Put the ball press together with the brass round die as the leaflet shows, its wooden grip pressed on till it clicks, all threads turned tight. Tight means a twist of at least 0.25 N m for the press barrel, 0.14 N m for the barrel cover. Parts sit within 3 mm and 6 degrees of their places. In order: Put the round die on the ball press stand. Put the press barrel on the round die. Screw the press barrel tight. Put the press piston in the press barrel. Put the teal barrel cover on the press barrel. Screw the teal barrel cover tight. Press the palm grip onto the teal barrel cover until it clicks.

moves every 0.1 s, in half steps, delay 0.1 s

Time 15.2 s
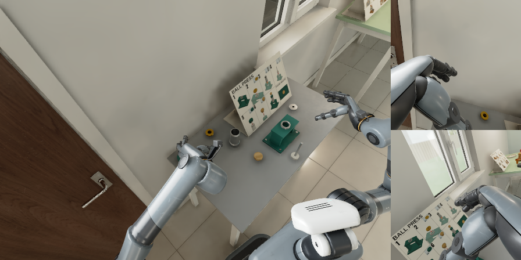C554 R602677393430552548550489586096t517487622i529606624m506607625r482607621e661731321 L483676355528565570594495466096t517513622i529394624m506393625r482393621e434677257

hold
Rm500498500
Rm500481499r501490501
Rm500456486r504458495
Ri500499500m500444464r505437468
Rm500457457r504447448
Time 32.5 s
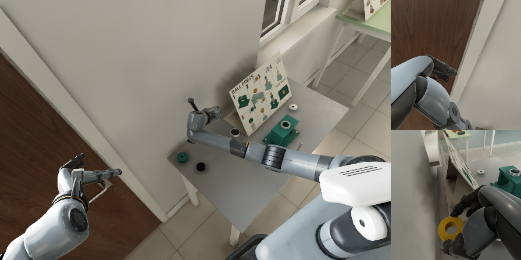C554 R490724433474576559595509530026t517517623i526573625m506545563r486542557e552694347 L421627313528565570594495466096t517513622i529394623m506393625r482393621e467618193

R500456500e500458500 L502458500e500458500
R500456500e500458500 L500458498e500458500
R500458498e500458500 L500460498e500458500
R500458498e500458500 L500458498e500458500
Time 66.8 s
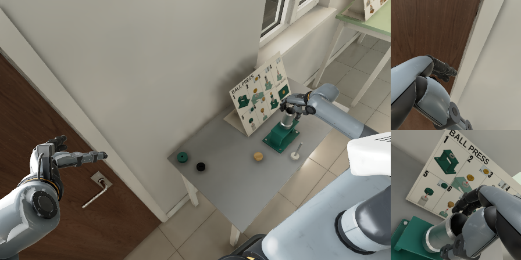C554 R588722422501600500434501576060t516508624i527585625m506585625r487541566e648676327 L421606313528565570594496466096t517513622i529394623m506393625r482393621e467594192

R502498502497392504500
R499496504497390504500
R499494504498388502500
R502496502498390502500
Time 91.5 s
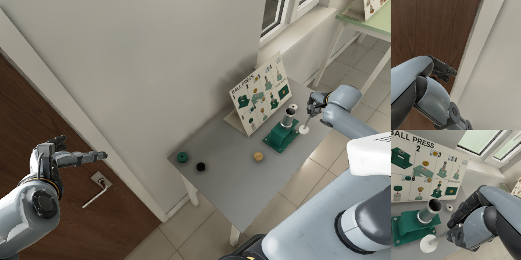C554 R598692401500600500502500600000t517535623i524552625m506551625r487542557e655673313 L421605313528565570594496466096t517513622i529394623m506393625r482393621e467594192

R493468593500490500500e487478583
R492482588500492500500e485480572
R492488576502492500500
R494492558502494500500
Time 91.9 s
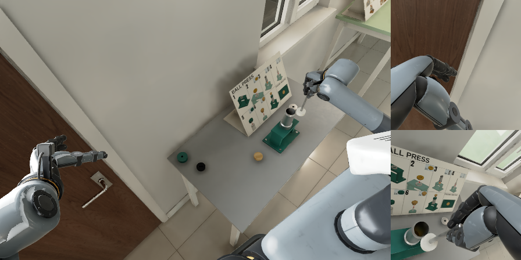C554 R596683419501600499495501600000t517535623i524552625m506551625r487542557e653669331 L421606313528565570594496466096t517513622i529394623m506393625r482393621e467594192

R496494540502496500500
R498498518
hold
hold
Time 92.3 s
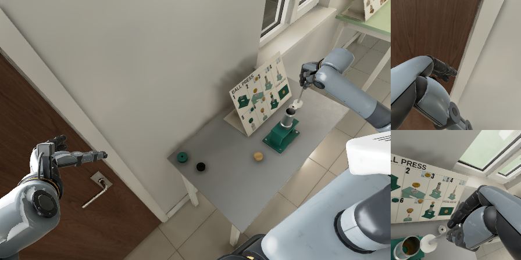C554 R595682428500600500492500600000t517535623i524552625m506551625r487542557e650667338 L421606313528566570594495466096t517513622i529394623m506393625r482393621e467594192

R500500500
R496502499498500502500
R480508496487500505500
R467514491476500507500
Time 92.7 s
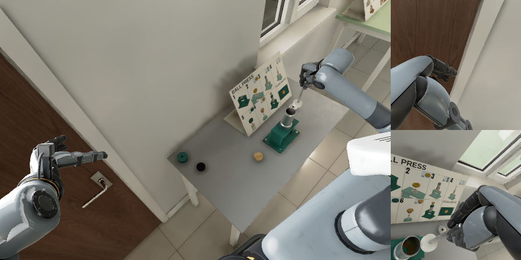C554 R595682428500600499492501600000t517535623i524552625m506551625r487542557e650667338 L421605313528565570594496466096t517513622i529394623m506393625r482393621e467594192

R471516494476500507500
R484518497482500507500
R494512499
R500502498498500502500
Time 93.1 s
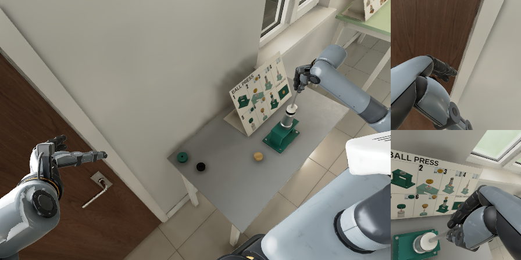C554 R589686427495598484491516598000t517535623i524552625m506551625r487542557e646667343 L421606313528566570594495466096t517513622i529394623m506393625r482393621e467594192

hold
hold
hold
R500502502
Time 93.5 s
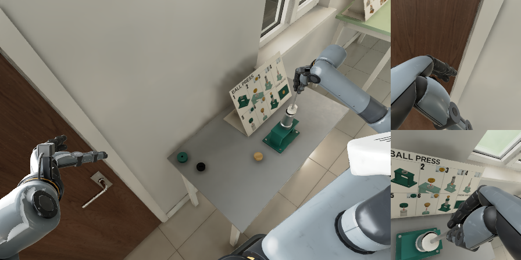C554 R589686426494598482491517598000t517535623i524552625m506551625r487542557e646667343 L421605313528565570594496466096t517513622i529394623m506393625r482393621e467594192

R500504502
R502506502
R504506503
R504504503
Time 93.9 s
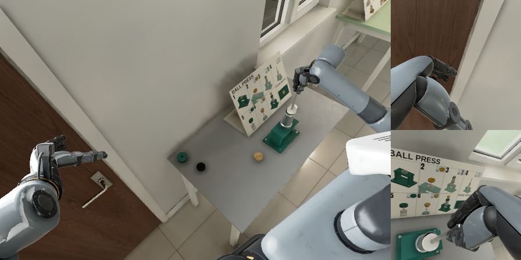C554 R589687427494598482491517598000t517535623i524552625m506551625r487542557e646667343 L421606313528565570594495466096t517513622i529394623m506393625r482393621e467594192

R505500507
R504500509
R503502507
R502506502
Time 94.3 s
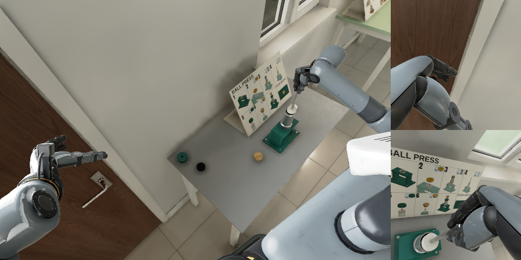C554 R590688428494598483491517598000t517535623i524552625m506551625r487542557e646667343 L421606313528565570594495466096t517513622i529394623m506393625r482393621e467594192

R502508500
R499506496503500496500
R496502491505500495500
R494502489507500495500
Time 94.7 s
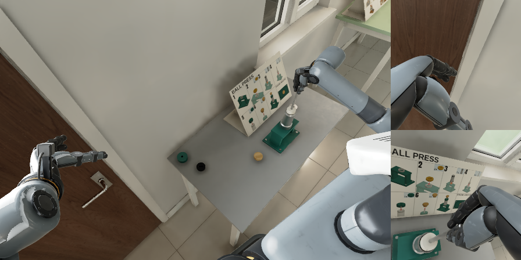C554 R590690428495598483491516598000t517535623i524552625m506551625r487542557e646668343 L421606313528566570594495466096t517513622i529394623m506393625r482393621e467594192

R494502489509500498500
R494502489507500497500
R494502489507500495500
R496502491507500495500
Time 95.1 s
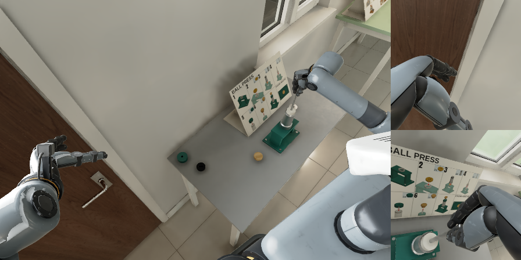C554 R589690426498599489492511599000t517535623i524552625m506551625r487542557e647668340 L421606313528565570594495466096t517513622i529394623m506393625r482393621e467594192

R494504491507498497500
R494502489507498497500
R494502489507500495500
R496502489507500495500
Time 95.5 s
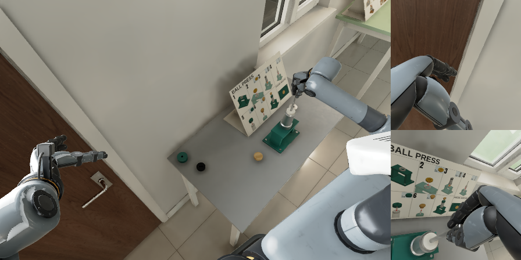C554 R588691424501600494491506599000t517535623i524552625m506551625r487542557e648669338 L421606313528566570594495466096t517513622i529394623m506393625r482393621e467594192

R494502491507500497500
Rt500510497m500495497r500501499
hold
hold
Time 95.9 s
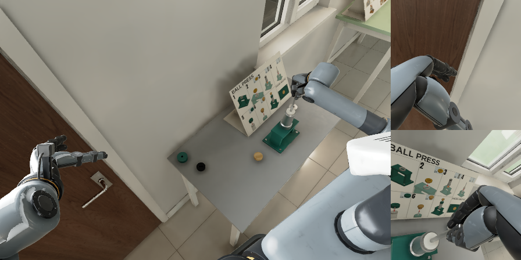C554 R587691423503600499491502600000t517535623i524552625m506551625r487542557e649669337 L421606313528565570594495466096t517513622i529394623m506393625r482393621e467594192

R500502500
R500516498
R500536498
R500552498
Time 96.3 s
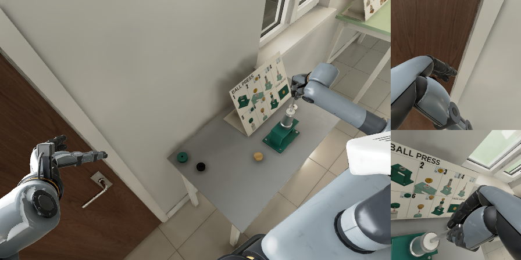C554 R587693423503600498491502600000t517535623i524552625m506551625r486543556e649670336 L421606313528565570594495466096t517513622i529394623m506393625r482393621e467594192

R502562500
R500556500e500508488
R500544498
R500532498
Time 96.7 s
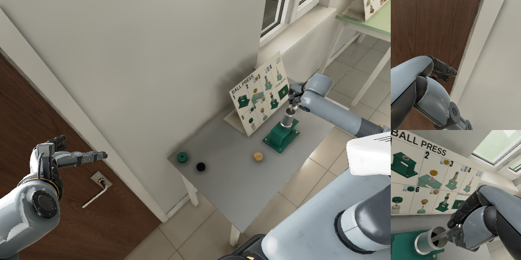C554 R587705423503600498491502600000t517535623i524552625m506551624r486543556e649672333 L421606313528566570594495466096t517513622i529394623m506393625r482393621e467594192

R500524500
R500516500
R500510500
hold
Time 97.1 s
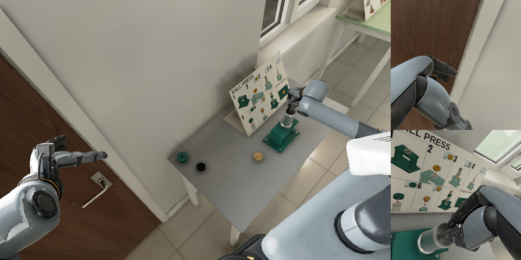C554 R587711423503600498491502600000t517535623i524552625m506551624r486543556e648674332 L421606313528565570594495466096t517513622i529394623m506393625r482393621e467594192

hold
hold
R500500498t500505499i500498499m500497499
Rt501500500i500499500m500499500
Rt500499500i500501500m500501500
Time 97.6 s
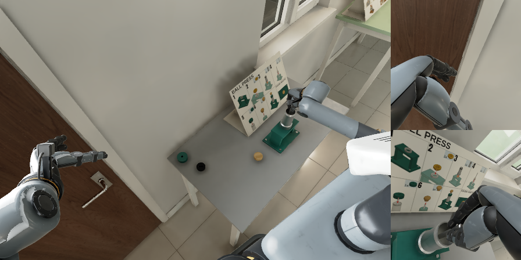C554 R587712423503600499491502600001t516534623i524553625m506551625r486543556e648674331 L421606313528565570594495466096t517513622i529394623m506393625r482393621e467594192

R500502500t500499500i500502500m500502500
R500500500t500498500i500503500m500503500
R500494500t500497500i500503500m500503500
R500470500t500492500i501515501m500514500r500499504
R494446501t500487500i502517500m500517499r500497506
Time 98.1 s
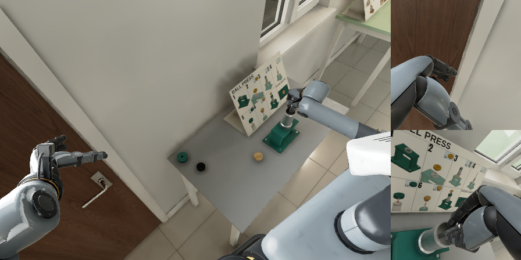C554 R587711423503600498491502600006t517532624i524556625m506554625r486543556e648674331 L421606313528565570594495466096t517513622i529394623m506393625r482393621e467594192

R464442495500492500500t500484500i502517500m500517500r500498507
R433454488500484500500t500482500i502516499m500519500r500499506
R410474483500480500500t500482500i502516500m500519501r500500504
R400492479500478500500t500481500i502518500m500519500r500500503
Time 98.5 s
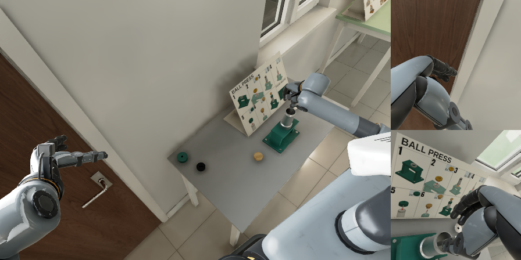C554 R580700421503600499486502599042t517515624i526575625m506574625r487540563e647672337 L421605313528565570594496466096t517513622i529394623m506393625r482393621e467594192

R396504478500478500500t500485500i501516500m500516500
R398508479500478502500
R398512479500478502500t500498500e454508535
R398514479500478502500t500501500
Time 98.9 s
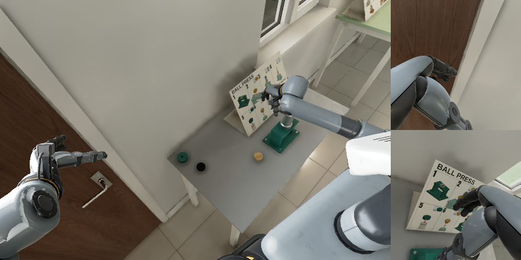C554 R558700417504600499470502595083t517495624i528595625m506595625r487540566e637674345 L421606313528566570594495466096t517513622i529394623m506393625r482393621e467594192

R400514479500478502500
R398514479500476502500
R398516479502478502500
R398516479502478502500
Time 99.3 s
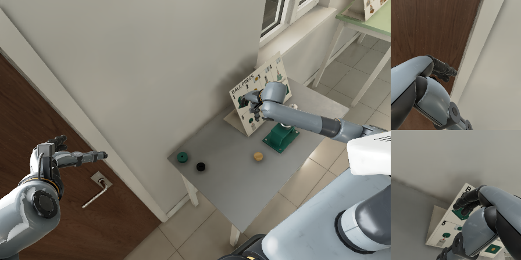C554 R536703413503600500454502589083t517496624i528596625m506596625r487540566e625677352 L421606313528566570594496466096t517513622i529394623m506393625r482393621e467594192

R398518479500478502500
R400518479500478502500
R400518479500478502500
R400518479500478502500
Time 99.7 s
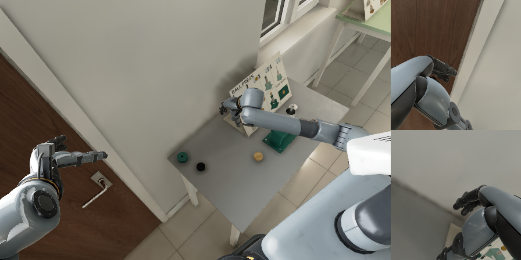C554 R513707408503600500440502580083t517496624i528596625m506596625r487540566e610679357 L421606313528566570594496466096t517513622i529394623m506393625r482393621e467594192

R400518479501478504500
R400518479502478502500
R400518479500478502500
R400516481500478502500e423482507
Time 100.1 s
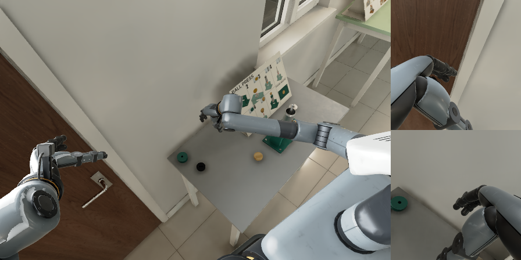C554 R491711404502600501428501569083t517496624i528596625m506596625r487540566e593678359 L421606313528566570594496466096t517513622i529394623m506393625r482393621e467594192

R402518482500478502500e423478505
R402518482500478502500
R402518480499480504500
R404516480501480504500
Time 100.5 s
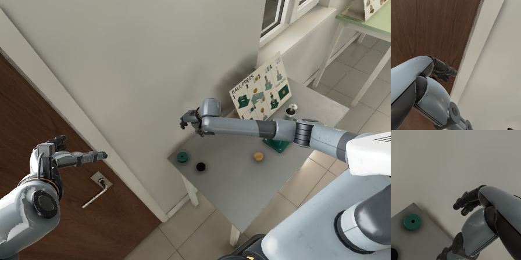C554 R470715400502600500417502556083t517496624i528596625m506596625r487540566e575673360 L421606313528566570594496466096t517513622i529394623m506393625r482393621e467594192

R420514483502482502500
R441510490500488502500
R468506495500494502500
hold
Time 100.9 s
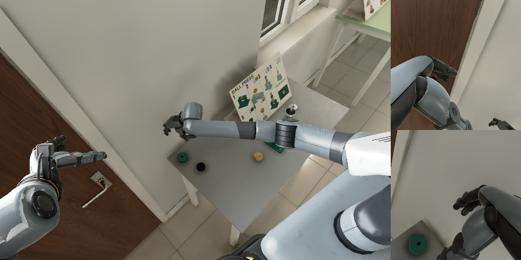C554 R452718396501600500410501545083t517496624i528596625m506596625r487540566e558667356 L421606313528565570594495466096t517513622i529394623m506393625r482393621e467594192

hold
hold
hold
hold
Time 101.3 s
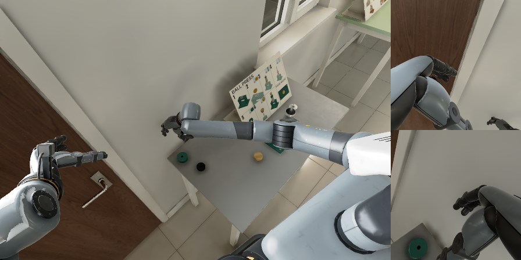C554 R451719396501600500410500544083t517496624i528596625m506596625r487540566e557666355 L421605313528566570594496466096t517513622i529394623m506393625r482393621e467594192

R498500500
R498500500
hold
hold
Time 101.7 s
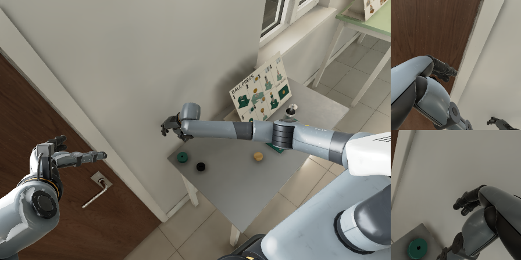C554 R450719396501600500410500544083t517496624i528596625m506596625r487540566e557666355 L421606313528565570594495466096t517513622i529394623m506393625r482393621e467594192

L502500500
R500506500e502506502 L500506500e500506500
R500520500e502518502 L500518500e500518500
R500532500e502532500 L500532500e500532500
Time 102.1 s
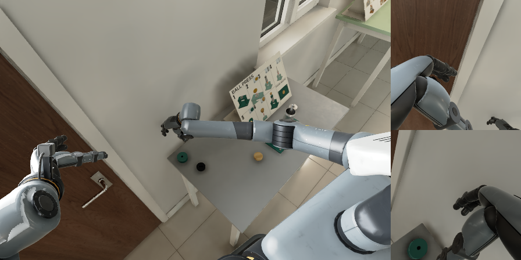C554 R450719396500600500410500544083t517496624i528596625m506596625r487540566e557667355 L421606313528565570594496466096t517513622i529394623m506393625r482393621e467594192

R500542500e500542498 L500544500e500540500
R500552500e498546498 L500552500e500544498
R500554500e498544498 L500554500e500544498
R500546500e500542498 L500548500e500542500
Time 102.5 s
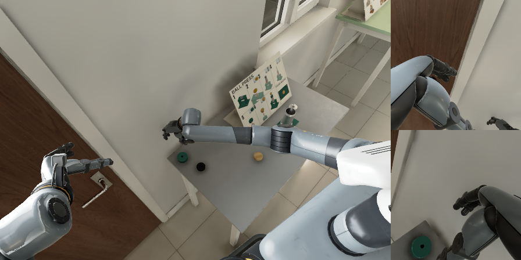C554 R450729396501600500410500544083t517496624i528596625m506596625r487540566e557675355 L421615313528565570594496466096t517513622i529394623m506393625r482393621e467602192

R500540500e500542500 L502540500e500540500
R500540500e500542500 L502538500e500542500
R500540500e502544500 L500540500e500544500
R502544500e502544500 L500544500e500544500
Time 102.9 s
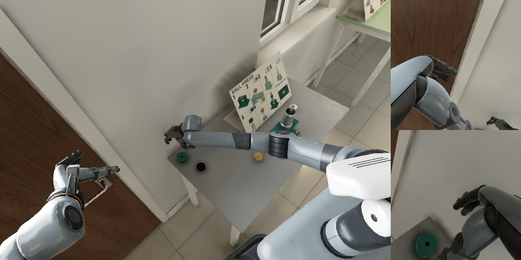C554 R450738396501600500410500544083t517496624i528596625m506596625r487540566e557684355 L421625313528565570594496466096t517513622i529394623m506393625r482393621e468612192

R502542500e502542500 L500542500e500542500
R500540500e500540500 L500540500e500540500
R500538500e500540500 L502540498e500542500
R500538500e500540500 L502538498e500542500
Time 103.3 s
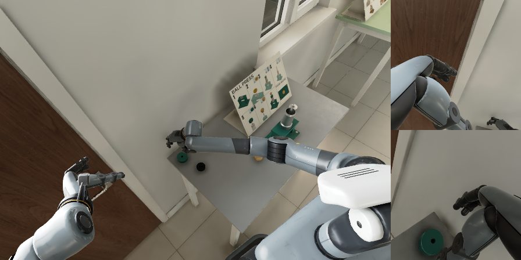C554 R450748396501600500410500544083t517496624i528596625m506596625r487540566e557693355 L421634313528565570594495466096t517513622i529394623m506393625r482393621e467621192

R500538500e502540500 L500536500e500540500
R500530500e502540502 L500530500e498540502
R500518500e504530503 L500520500e498532502
L500508500
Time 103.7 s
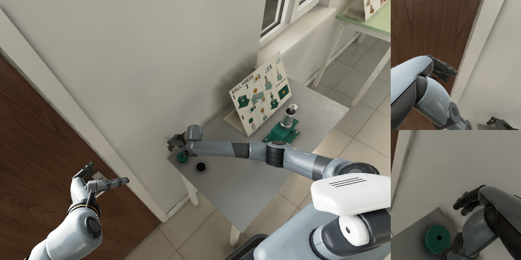C554 R450755396501600500410500544083t517496624i528596625m506596625r487540566e557702355 L421642313528565570594495466096t517513622i529394623m506393625r482393621e467630192

hold
hold
hold
hold
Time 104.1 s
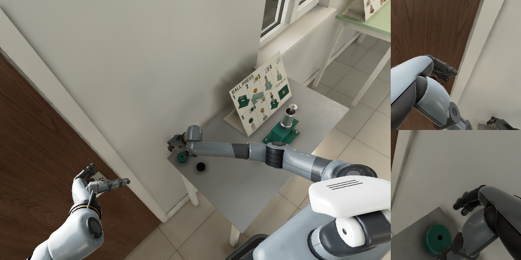C554 R450756396500600500410500544083t517496624i528596625m506596625r487540566e557704356 L421643313528565570594495466096t517513622i529394623m506393625r482393621e467631192

R502520498t500502500i500497500m500497500
R505538497t500503500i500496500m500496500
R507548497t500503500i500496500m500496500
R504550499t500503500i500496500m500495500
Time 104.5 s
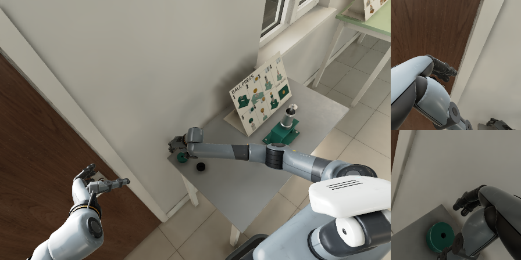C554 R451760395501600500410500544079t517498624i528594625m506594625r487540566e557705354 L421643313528565570594495466096t517513622i529394623m506393625r482393621e467631192

R502546500t500503500i500496500m500495500
R500536500i500496500m500495500
R500526500t500503500i500496500m500495500
R500518498i500496500m500495500
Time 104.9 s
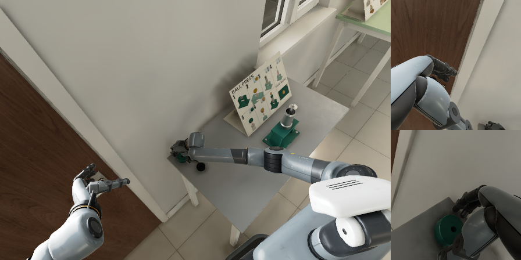C554 R451770396501600500410500544070t517502624i527589625m506589625r487540566e555706352 L421643313528565570594495466096t517513622i529394623m506393625r482393621e467631192

R502510500t500502500i500496500m500495500
Rt500502500i500496500m500495500
Rt500502500i500496500m500495500
Rt500502500i500495500m500495500
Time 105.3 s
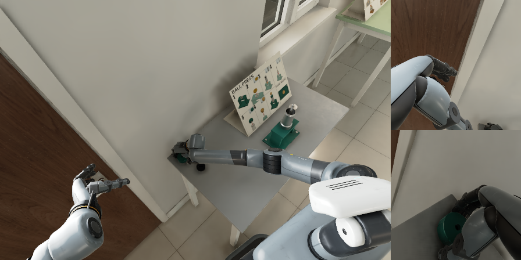C554 R451772395501600500410500544063t517504624i527584625m506583625r487540566e554706351 L421643313528565570594495466096t517513622i529394623m506393625r482393621e467631192

Rt500502500i500495500m500494500
Rt500503500i500495500m500494500
Ri500495500m500494500
Rt500498500i500495500m500500499
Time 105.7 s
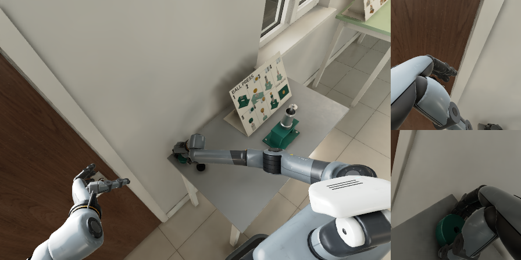C554 R451772395501600500410500544055t517506624i526579625m506577625r487540566e554706351 L421643313528565570594495466096t517513622i529394623m506393625r482393621e467631192

Ri499494500
Rt500503500i500499500m500497499
Rt500513500i500497499m500493499r500500498
Rt501521499i500494499m500489498r500500497
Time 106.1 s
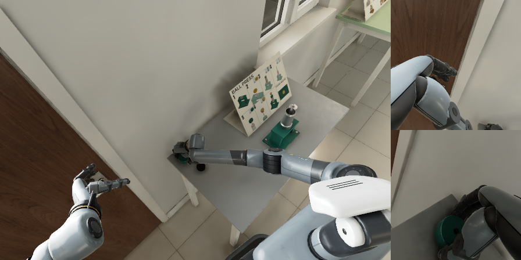C554 R452772395501600500410500544053t517505624i526575625m506575624r487540566e554706351 L421643313528565570594495466096t517513622i529394623m506393625r482393621e467631192

Rt501522498i499491498
Rm500489497r500500497
Ri499490498r500500497
hold
R500498500r500500497
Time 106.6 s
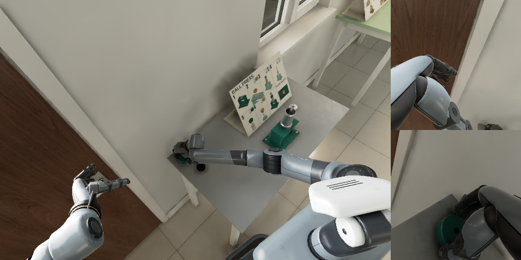C554 R452772395501600500410500544050t517507624i526575625m506575625r487541562e554706351 L421643313528565570594495466096t517513622i529394623m506393625r482393621e467631192

R500492500e502492502 L502492500e500492500
R500480500e502480502 L502480500e500480500
R500468500r500501498e500468500 L500468500e500468500
R500456498e502462500 L500458498e500462500
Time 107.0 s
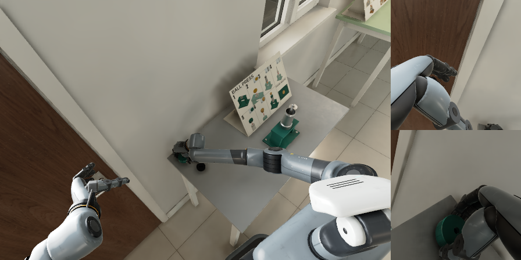C554 R451770396501600500410500544050t517507624i526575624m506575625r487541559e554704351 L421641313528565570594495466096t517513622i529394623m506393625r482393621e467630192

R500446498e505460505 L502448498e498460502
R502450500r500501498e505460503 L502450500e498460502
R500458500e500460500 L502458500e500460500
R500464500e498460498 L500464500e500460500
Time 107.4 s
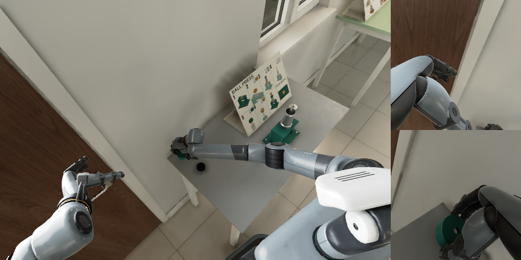C554 R452760395500600501410500544050t517507624i526575624m506575625r487542557e555696352 L421631313528565570594496466096t517513622i529394623m506393625r482393621e467621193

R500462500e500460500 L500464500e500460500
R500460498e502460500 L500460500e500460500
R500458498e500460500 L500458498e500460500
R500458500e500460500 L502460498e500460500
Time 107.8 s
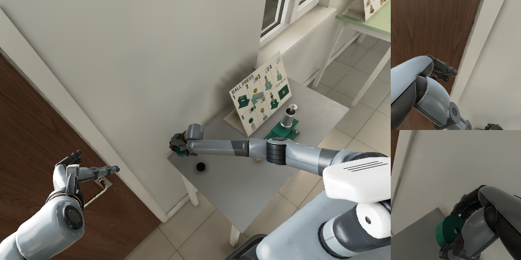C554 R451752395500600500410500544050t517507624i526575624m506575625r486542556e555687352 L421623313528565570594495466096t517513622i529394623m506393625r482393621e467612193

R500460500e500460500 L502462500e500460500
R500462500e500460500 L500462500e500460500
R500462500e500460500 L500460500e500460500
R500462500e500462498 L500462500e500462500
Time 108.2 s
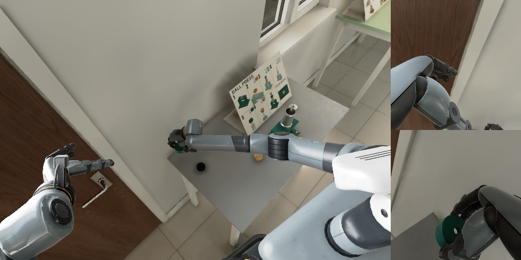C554 R451743395500600500410500544050t517507624i526575624m506575625r486542556e555679352 L421614313528565570594495466096t517513622i529394623m506393625r482393621e467604193

R500462500e500462498 L500464500e500462500
R502470500e498462498 L500470500e500462498
R500482500e497470495 L502482498e502470498
R500494498e497486495
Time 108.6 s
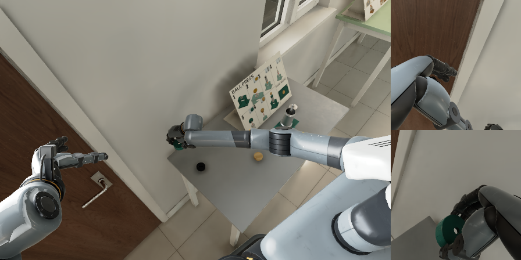C554 R451735396500600500410500544050t517507624i526575624m506575625r486542556e555670351 L421606313528565570594495466096t517513622i529394623m506393625r482393621e467595193

hold
hold
hold
hold
R527490508500490500500
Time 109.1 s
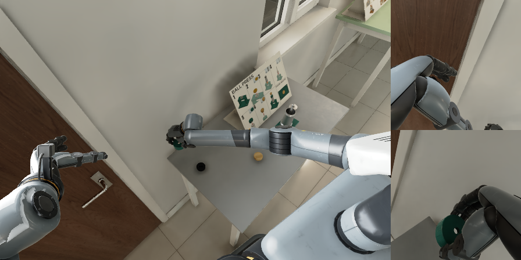C554 R451735395501600500410500544050t517507624i526575624m506575625r486542556e554669351 L421606313528565570594495466096t517513622i529394623m506393625r482393621e468594192

R556482514500480500500 L500498500
R581476521500472500500
R593472523498466500500
R599472523498464500500
